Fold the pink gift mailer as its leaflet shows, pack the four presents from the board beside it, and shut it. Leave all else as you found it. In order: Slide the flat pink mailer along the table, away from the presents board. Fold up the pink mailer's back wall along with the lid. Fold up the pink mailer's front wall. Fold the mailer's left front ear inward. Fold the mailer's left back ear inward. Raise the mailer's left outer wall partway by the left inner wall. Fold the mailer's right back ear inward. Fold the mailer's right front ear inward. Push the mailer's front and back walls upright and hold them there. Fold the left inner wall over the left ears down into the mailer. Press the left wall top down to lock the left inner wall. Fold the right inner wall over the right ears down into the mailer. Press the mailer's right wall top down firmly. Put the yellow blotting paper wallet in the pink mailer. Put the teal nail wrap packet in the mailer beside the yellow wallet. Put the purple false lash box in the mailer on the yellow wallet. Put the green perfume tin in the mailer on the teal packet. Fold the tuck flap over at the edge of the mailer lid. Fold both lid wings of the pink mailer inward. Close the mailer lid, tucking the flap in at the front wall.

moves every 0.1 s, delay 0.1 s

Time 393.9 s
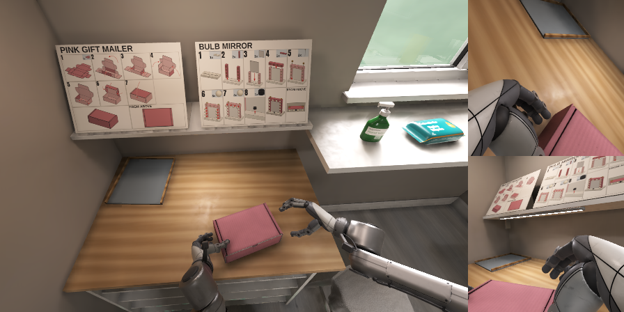C545 R548667336424564505469457584072t511507634i525595636m507594636r489595631e637607249 L485687328559551562580454462064t512489634i525410635m507409635r489409631e430647214 E502545

hold
L498492499
L495482497
L486470491e489496492
L477464485t500501499e480493486
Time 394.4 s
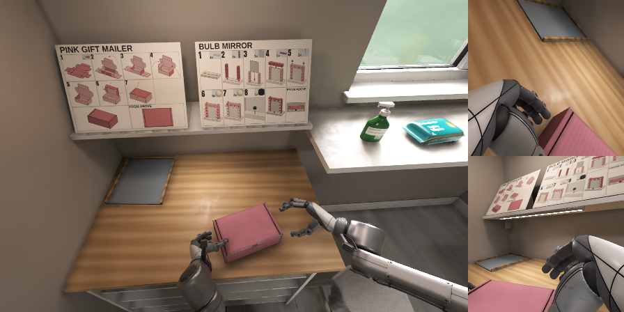C545 R548667336424564505469457584072t511507634i525595636m507594636r489595631e637607249 L483682327559552562580454462062t512488634i525410635m507409635r489409631e430647212 E502545

L469461479e474490480
L467463478e474489479
L478476485t500501500e483492486
Le494497496
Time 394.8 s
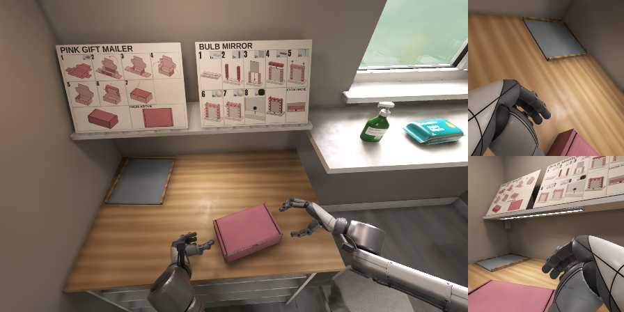C545 R548667336424564505469457584072t511507634i525595636m507594636r489595631e637607249 L472667319559552562580455462063t512488633i525410635m507409635r489409631e420643205 E502545

hold
hold
hold
hold
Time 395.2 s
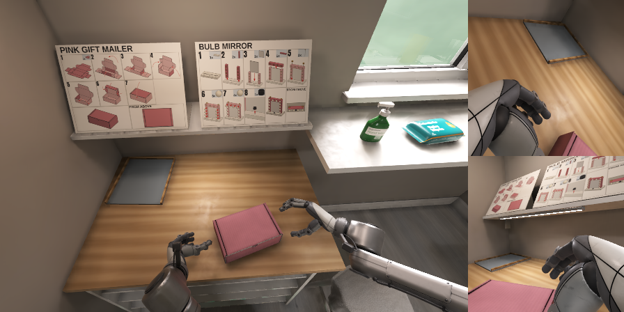C545 R548667336424564505469457584072t511507634i525595636m507594636r489595631e637607249 L471667319559552562580455462064t512489634i525410635m507409635r489409631e418642204 E502545

L498500498
L497500498
L498500499
hold
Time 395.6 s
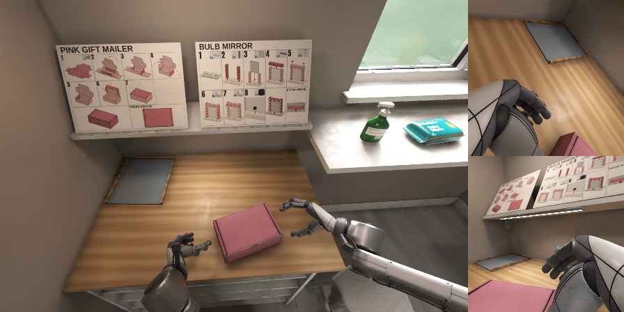C545 R548667336424564505469457584072t511507634i525595636m507594636r489595631e637607249 L471667319559552562580455462064t512489634i525410635m507409635r489409631e418642203 E502545

hold
hold
hold
hold
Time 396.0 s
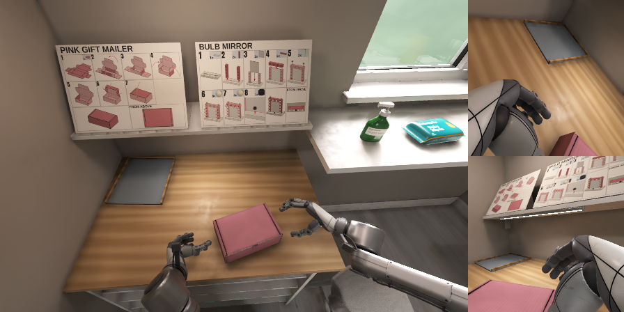C545 R548667336424564505469457584072t511507634i525595636m507594636r489595631e637607249 L471667319559552562580455462064t512489634i525410635m507409635r489409631e418642203 E502545

hold
hold
hold
hold
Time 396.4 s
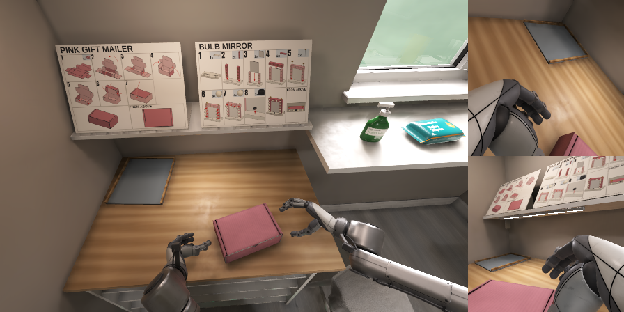C545 R548667336424564505469457584072t511507634i525595636m507594636r489595631e637607249 L471667319559552562580455462064t512489634i525410635m507409635r489409631e418642203 E502545

done
